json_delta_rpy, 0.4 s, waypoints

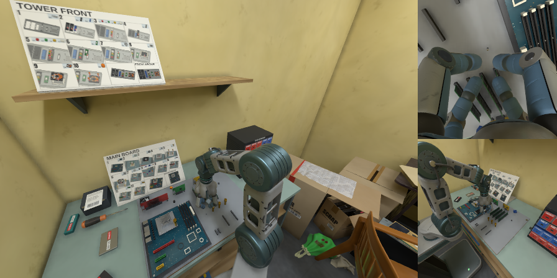R 432 -105 108, 0 0 -100, 93 37 0, 28, tips 0 -24 157, 23 0 157, 0 23 157, -23 0 157. Base. Camera 19 118 739, 76 -44 -48, -50 -87 0

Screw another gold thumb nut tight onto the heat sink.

{"arm": {"position": {"x": -2.3, "y": -38.8, "z": -9.6}, "rotation": {"roll": -0.2, "pitch": 0.1, "yaw": 23.6}, "thumb": {"thumb_x": 0.0, "thumb_y": -0.1, "thumb_z": 0.0}, "index": {"index_x": 0.1, "index_y": 0.0, "index_z": 0.0}, "middle": {"middle_x": 0.0, "middle_y": 0.1, "middle_z": 0.0}, "ring": {"ring_x": -0.1, "ring_y": 0.0, "ring_z": 0.0}}}
